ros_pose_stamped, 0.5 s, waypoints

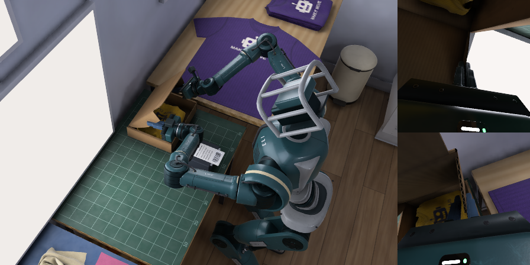R 616 -202 133, 84 -5 -54, -8 -100 -3, 14. L 609 35 143, 99 10 -11, -11 99 -6, 2. Base. Camera -8 1007 1579, 23 -57 -79, -89 -44 6
right_pose: {position: {x: 0.6158, y: -0.2020, z: 0.1327}, orientation: {x: 0.876, y: -0.041, z: 0.480, w: 0.007}}
right_gripper: {position: 0.0138}
left_pose: {position: {x: 0.6095, y: 0.0348, z: 0.1432}, orientation: {x: -0.059, y: 0.741, z: 0.016, w: 0.668}}
left_gripper: {position: 0.0024}
base: {forward: 0.0000, left: 0.0000, turn_left: 0.000}

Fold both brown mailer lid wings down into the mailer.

right_pose: {position: {x: 0.6162, y: -0.1950, z: 0.1324}, orientation: {x: 0.876, y: -0.039, z: 0.480, w: 0.007}}
right_gripper: {position: 0.0261}
left_pose: {position: {x: 0.6094, y: 0.0338, z: 0.1413}, orientation: {x: -0.057, y: 0.744, z: 0.015, w: 0.665}}
left_gripper: {position: 0.0000}
base: {forward: 0.0000, left: 0.0002, turn_left: 0.000}
